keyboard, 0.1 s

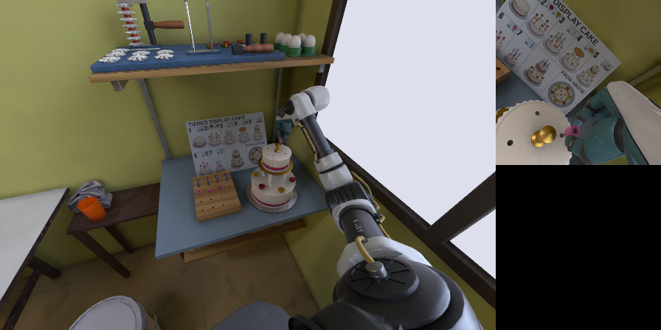R 138 402 640, -1 100 2, -46 -2 89, 3, tips 15 33 124, 17 58 125, 7 45 63, -10 43 56, -22 42 51. Base. Head -32 40. Camera 699, 0 65 76, 100 0 0

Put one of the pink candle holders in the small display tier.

> a1 f3 x3
